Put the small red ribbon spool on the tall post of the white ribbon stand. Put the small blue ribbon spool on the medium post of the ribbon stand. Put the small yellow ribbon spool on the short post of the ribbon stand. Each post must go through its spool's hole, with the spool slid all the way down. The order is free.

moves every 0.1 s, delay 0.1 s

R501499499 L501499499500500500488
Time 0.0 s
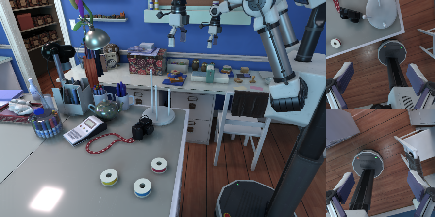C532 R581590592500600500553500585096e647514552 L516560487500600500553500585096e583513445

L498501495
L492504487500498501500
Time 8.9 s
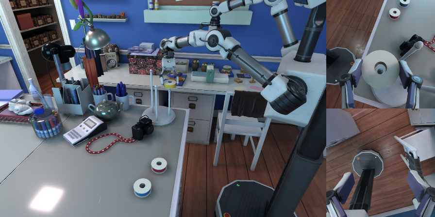C532 R582590592500600500553500585096e647514552 L508612497505571429400500493066e564554484

hold
hold
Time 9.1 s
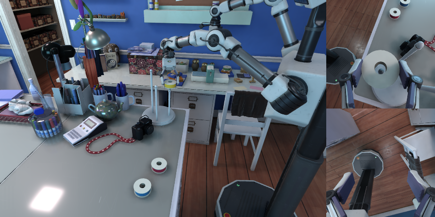C532 R582590592500600500553500585096e647514552 L509612497505571430400500493066e563554484

hold
L500500497
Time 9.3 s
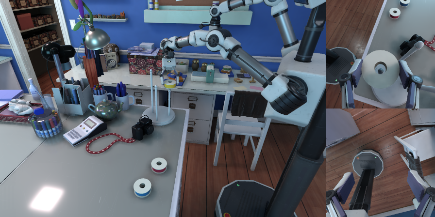C532 R581590593500600500553500585096e647514552 L508613497505571429400500493066e563554484

L500500496
hold
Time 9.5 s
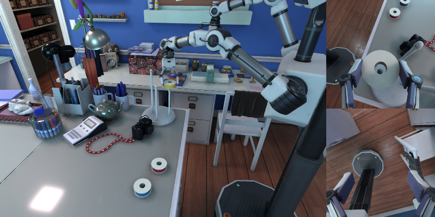C532 R581590593500600500553500585096e647514552 L508613497505571429400500493066e563554484

hold
hold
L501504499
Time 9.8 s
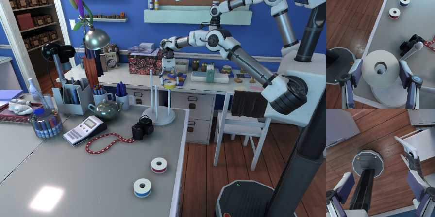C532 R582590592500600500553500585096e647514552 L508613497505571430400500493066e563554484

L501507499
L501509499
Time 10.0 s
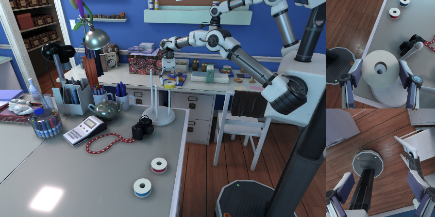C532 R582590593500600500553500585096e647514552 L508614497505571429400500493066e563555484

L501509499
L501510499
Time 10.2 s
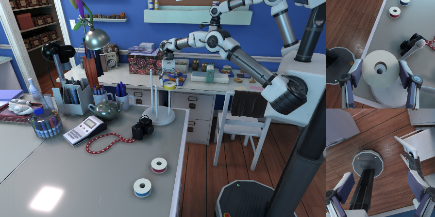C532 R581590593500600500553500585096e647514552 L508616497505571429400500493066e563556484

L501510499
L501512498
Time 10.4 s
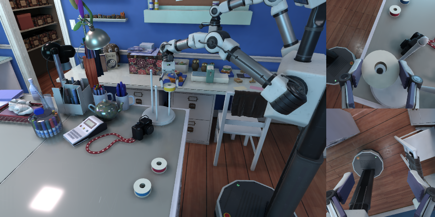C532 R581590593500600500553500585096e647514552 L508618497505571429400500493066e562557484

L501514498
L501517499
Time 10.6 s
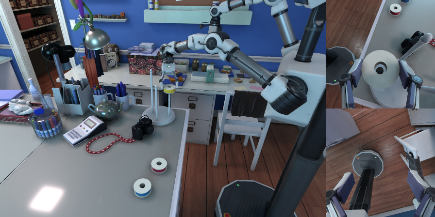C532 R582590593500600500553500585096e647514552 L508621497505571429400500493066e562558485

L502519499
L501524499
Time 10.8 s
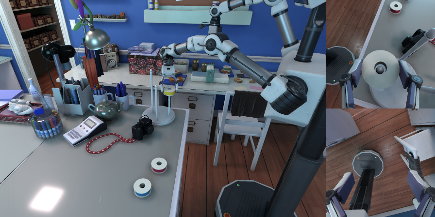C532 R582590592500600500553500585096e647514552 L508625497505571429400500493066e561560485

L501529498
L501536498
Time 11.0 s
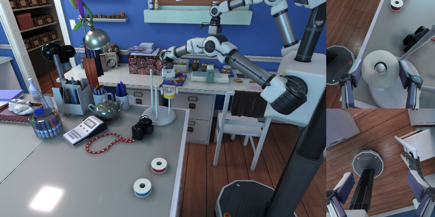C532 R582590593500600500553500585096e647514552 L508631497505571429400500493066e560564486

L501541498
L501543499
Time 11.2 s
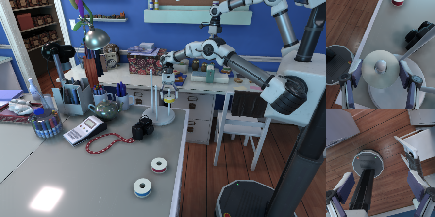C532 R582590593500600500553500585096e647514552 L508639497505570429400500492066e558569487

L501542499
L501535499
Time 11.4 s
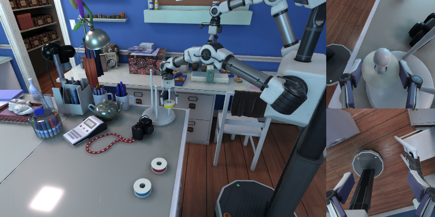C532 R581590593500600500553500585096e647514552 L508646497505570429400500492066e558572487

L501526498
L502517498
